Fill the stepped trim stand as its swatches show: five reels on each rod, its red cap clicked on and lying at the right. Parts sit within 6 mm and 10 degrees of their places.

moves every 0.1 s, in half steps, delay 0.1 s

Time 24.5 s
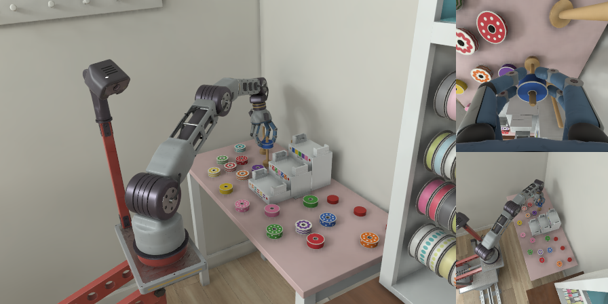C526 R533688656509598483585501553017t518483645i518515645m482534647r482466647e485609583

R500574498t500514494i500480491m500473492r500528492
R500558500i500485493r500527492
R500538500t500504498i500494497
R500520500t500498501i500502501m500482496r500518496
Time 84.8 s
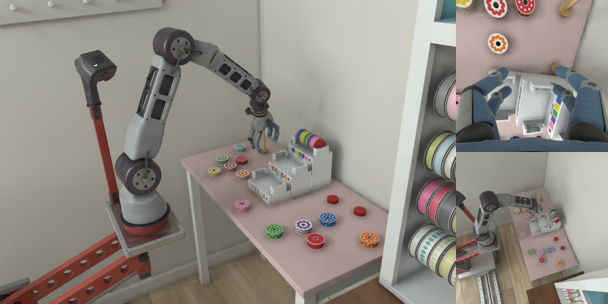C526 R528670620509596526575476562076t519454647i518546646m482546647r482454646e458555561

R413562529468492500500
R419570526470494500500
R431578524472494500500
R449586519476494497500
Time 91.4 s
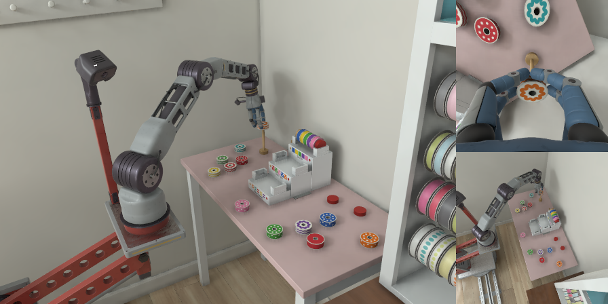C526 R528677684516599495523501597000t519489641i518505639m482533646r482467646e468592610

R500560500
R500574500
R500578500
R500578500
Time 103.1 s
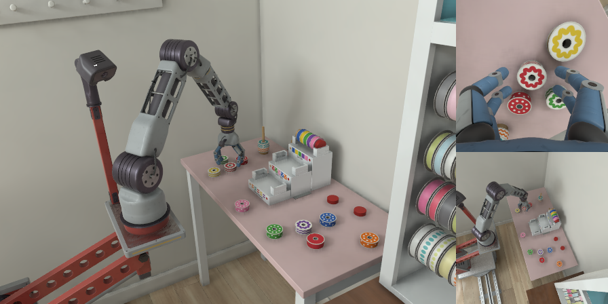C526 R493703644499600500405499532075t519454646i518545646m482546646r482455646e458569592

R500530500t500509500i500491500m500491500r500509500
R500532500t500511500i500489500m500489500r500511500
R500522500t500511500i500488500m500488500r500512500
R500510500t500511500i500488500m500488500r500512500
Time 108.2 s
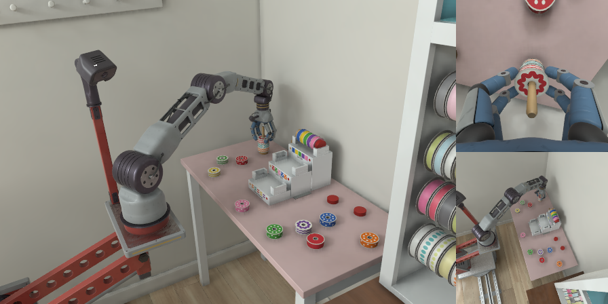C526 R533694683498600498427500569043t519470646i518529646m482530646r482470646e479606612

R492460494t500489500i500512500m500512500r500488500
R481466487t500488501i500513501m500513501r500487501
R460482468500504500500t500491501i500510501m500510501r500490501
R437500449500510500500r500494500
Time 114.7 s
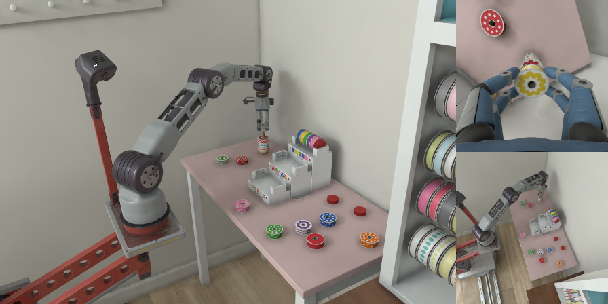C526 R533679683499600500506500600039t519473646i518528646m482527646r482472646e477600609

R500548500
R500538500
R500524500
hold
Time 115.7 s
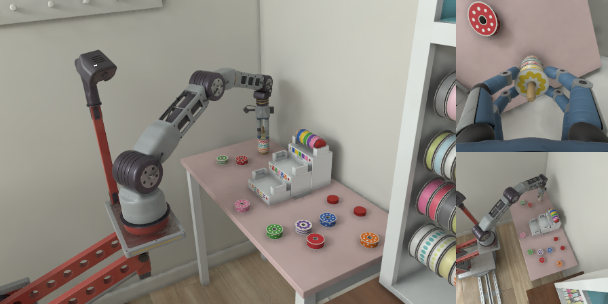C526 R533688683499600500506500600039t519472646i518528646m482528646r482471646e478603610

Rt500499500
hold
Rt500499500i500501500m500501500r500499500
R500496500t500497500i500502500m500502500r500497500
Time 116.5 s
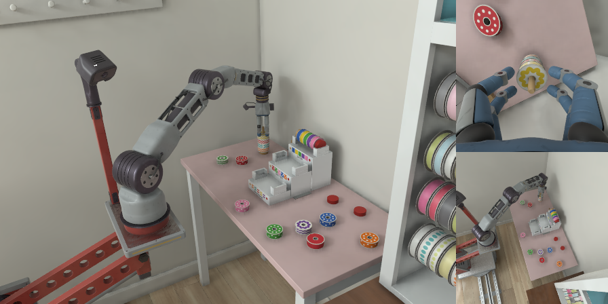C526 R533681682499600500506500600062t519460646i518539646m482539646r482460646e477599609

R509432441500506500500r500494500
R513450415500508500500r500497500
R516466397500508502500
R516480391498508502500
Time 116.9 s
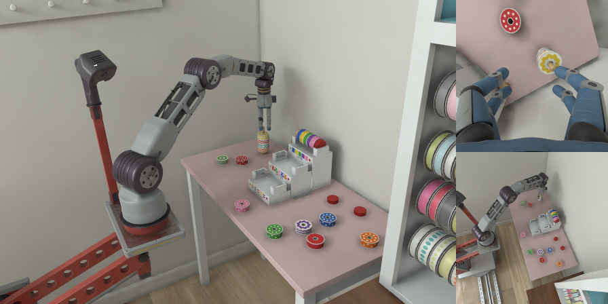C526 R536670669500600500510500600075t518455646i518545646m482545646r482455646e476588601

R516490389498508500500
R516494387500510500500
R518496387500510500500
R518498387498510500500
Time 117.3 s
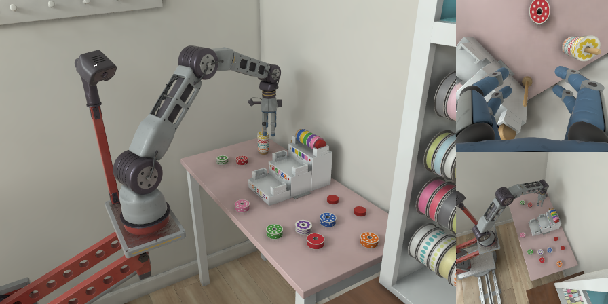C526 R539668646499600501516500599075t518455646i518546646m482546646r482454646e474575587

R516500389498510500500
R518502389498512500500
R518504389500512500500
R518506387500512500500
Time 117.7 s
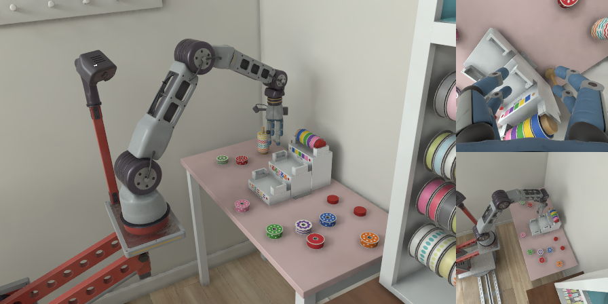C526 R543668622499600500524500597075t518455646i518546646m482546646r482454646e472567574

R516508387498512500500
R516510389498512500500
R516512389500512500500
R518514389500510500500
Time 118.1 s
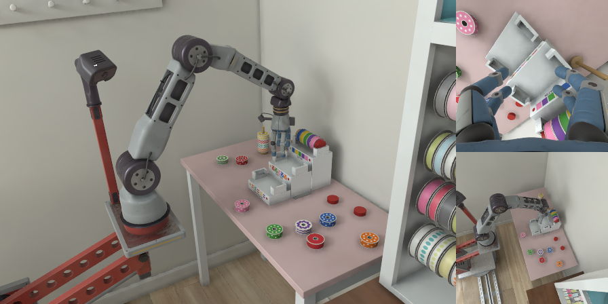C526 R547670596499600501533500594075t518455646i518546646m482546646r482454646e472562560

R518516389498510500500
R518516389498512500500
R516520389498512500500
R516524391500512500500
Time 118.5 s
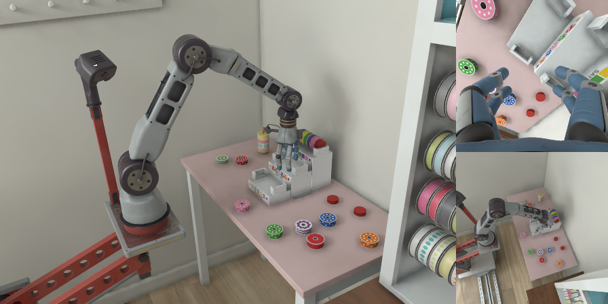C526 R550674573499600500541500591075t518455646i518546646m482546646r482454646e473561550

R514526391500510500500
R516528391498510500500
R516534393498510500500
R514540397498510500500
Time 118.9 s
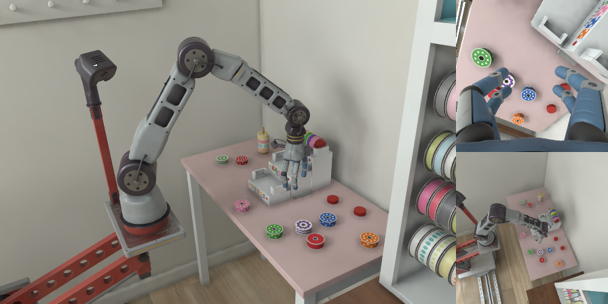C526 R554680550499600501548500588075t518455646i518546646m482546646r482454646e477562541

R513550401500508500500
R513562411500508500500
R510576431498508498500
R508582454498506498500
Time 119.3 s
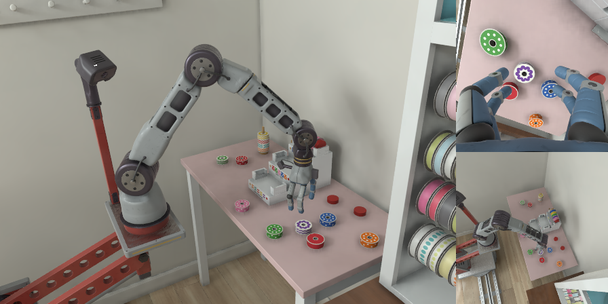C526 R556692531499600501553500585075t518455646i518546646m482546646r482454646e485567533

R503566476
R501544490500502500500
R500520500
hold
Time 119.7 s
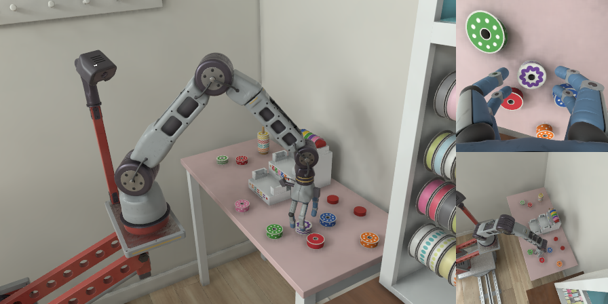C526 R557703528499600501554500584075t518455646i518546646m482546646r482454646e490572531

hold
hold
R500516500t500502500i500498500m500498500r500502500
R500532500t500506500i500494500m500494500r500506500
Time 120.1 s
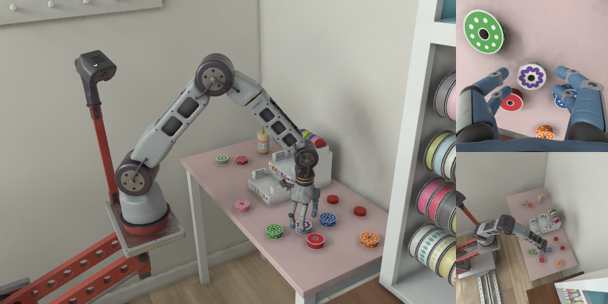C526 R557703528499600501554500584075t518455646i518546646m482546646r482454646e491572531

R500534500t500509500i500491500m500491500r500509500
R498520500t500511500i500489500m500489500r500511500
R500510500t500511500i500488500m500488500r500512500
Rt500511500i500488500m500488500r500512500
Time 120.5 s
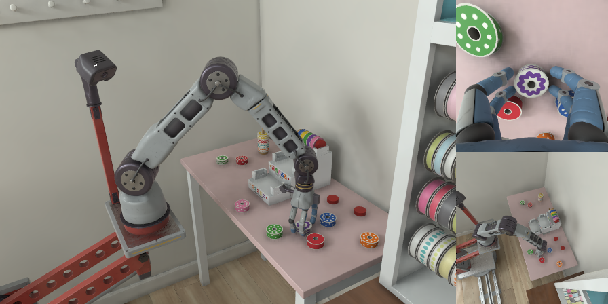C526 R556709528499600501554500584056t518465646i518536646m482536646r482464646e494575531

Rt500501500i500498500m500498500r500502500
R500496500t500505499i500492499m500492499r500508499
R500478500t500510497i500486496m500485496r500515496
R498456504t500514496i500480494m500480494r500520494
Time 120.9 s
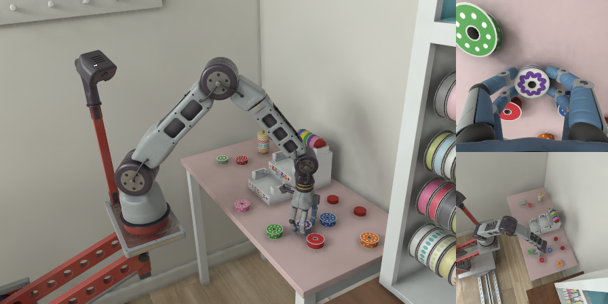C526 R556708528499600501554500584042t518471646i518529646m482530646r482470646e494575531

R497428516i500482495
R494410532
R491408555500498500500i500484496
R488420575500496500500
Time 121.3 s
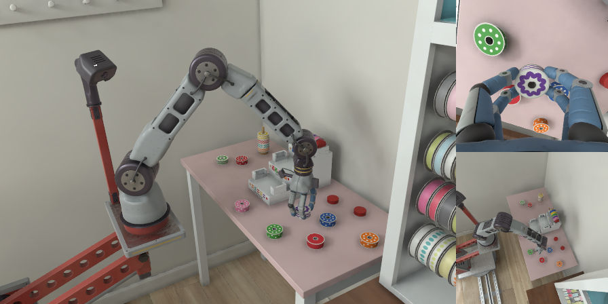C526 R556693533499600501554500584039t518472646i518527645m482528646r482472646e486568533

R485436591
R483450601500498500500
R484460607500496502500
R484466609500496502500
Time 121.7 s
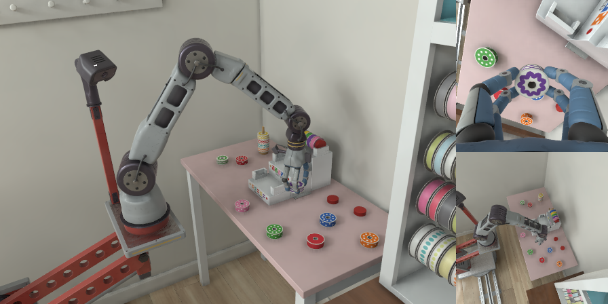C526 R552680552500600500552500585039t518472646i518527646m482528646r482472646e477562541

R484470609500496500500
R484474609502496500500
R484478611502496500500
R482480611500496500500
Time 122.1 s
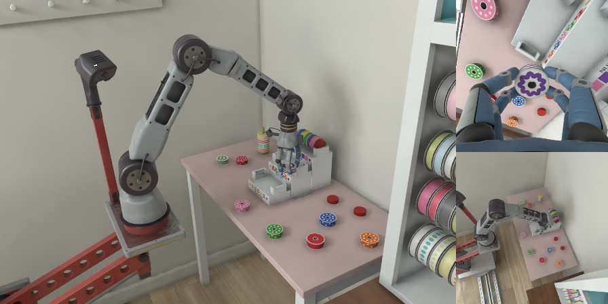C526 R549674575499600500550501587039t518472646i518527646m482528646r482472646e473560551

R482482613500496500500
R484486613502496502500
R484488613502496502500
R484490613502496500500
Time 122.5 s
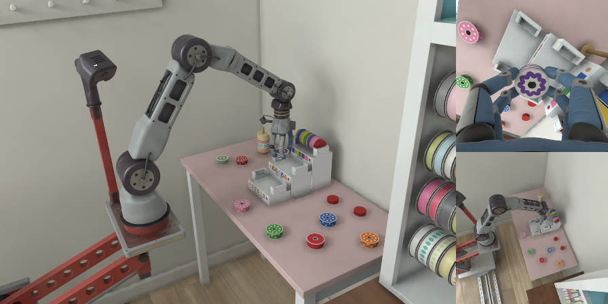C526 R545670602499600500547501588039t518472646i518527646m482528646r482472646e472562563

R484492613500496500500
R484494613500496500500
R484494613502496500500
R484496613502496500500
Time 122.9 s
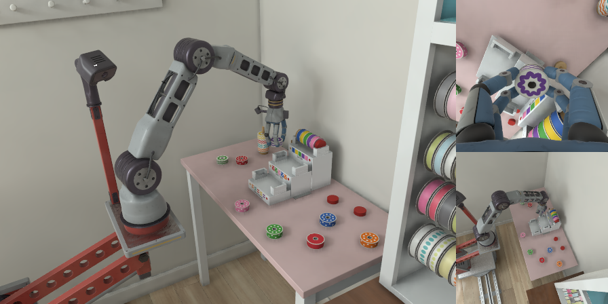C526 R542668626499600499544501590039t518472646i518527646m482528646r482472646e472567574

R484498613500496500500
R484500615500496500500
R484500615
R484500613502496500500
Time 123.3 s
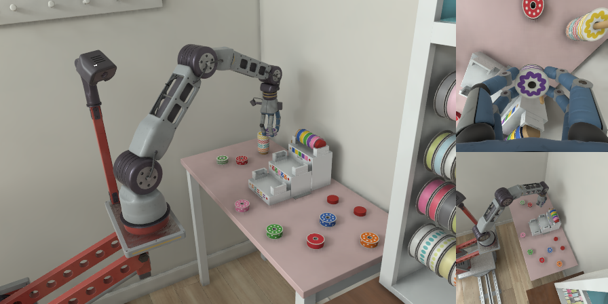C526 R539668647499600499542502591039t518472646i518527646m482528646r482472646e474573584

R484500613
R484502613
R486508609500498500500
R487512597502496500500
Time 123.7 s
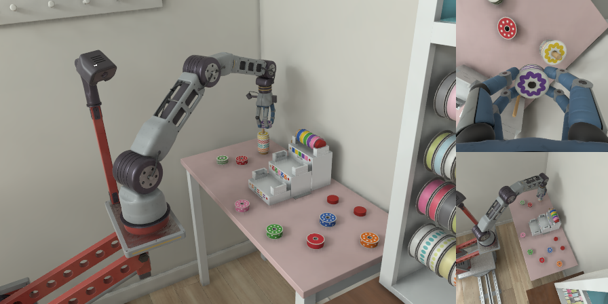C526 R535668670499600499541501591039t518472646i518527646m482528646r482472646e475586598

R492516569
R494516540
R499512518
hold
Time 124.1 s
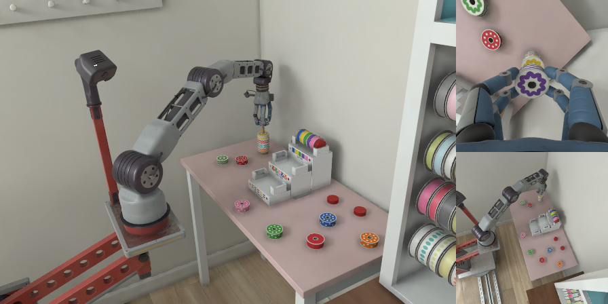C526 R534672683499600500539501592039t518472646i518527646m482528646r482472646e477599609

hold
hold
R500506498
R498510498502500502500
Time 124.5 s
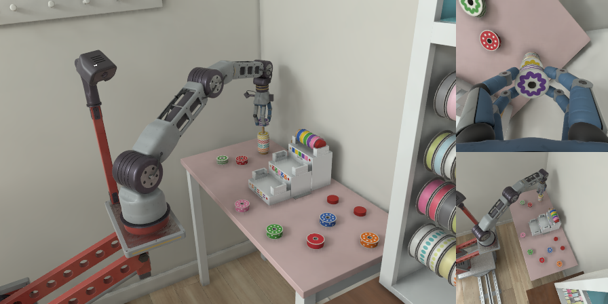C526 R534672683499600500539501592039t518472646i518527646m482528646r482472646e477599609

R498514498
R500514500
R500516500
R500518500
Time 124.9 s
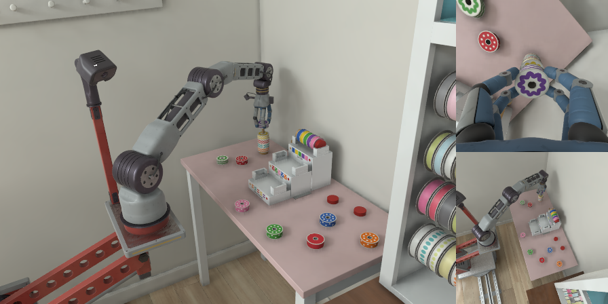C526 R533675683498600501539500592039t518472646i518527646m482528646r482472646e477599608

R500526500
R500534500
R500530500
R502520500
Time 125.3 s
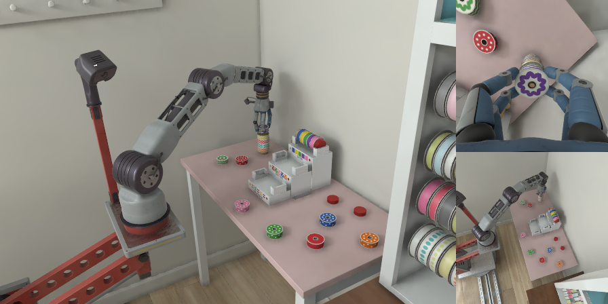C526 R533681683498600501539500592039t518472646i518527646m482528646r482472646e477600609

R500512500
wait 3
Rt500509498i500487497m500487497r500513497
R502502500t500503499i500496499m500495499r500505499
Rt500499500i500501500m500501500r500499500
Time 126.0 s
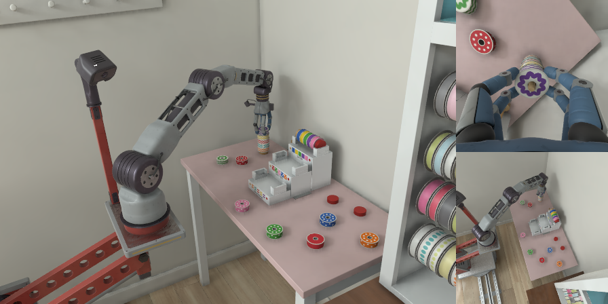C526 R533683683498600501539500592039t519472646i518527646m482528646r482472646e478601609

R500502500
Rt500499500
R500496500t500499500i500501500m500501500r500499500
R500480500t500497500i500503500m500503500r500497500
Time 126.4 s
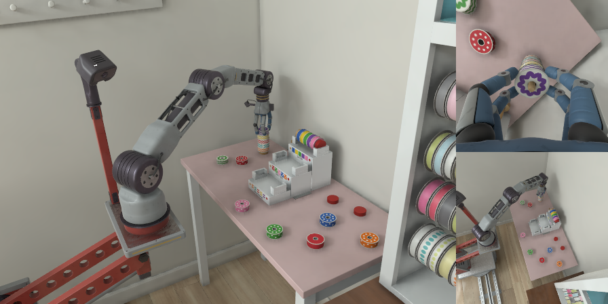C526 R533683683498600501539500592043t519470646i518529646m482530646r482470646e478601609

R500458498t500493500i500508500m500507500r500493500
R503432490t500492500i500509500m500508500r500492500
R511416475t500495501i500506501m500505501r500494501
R519418451500498500500
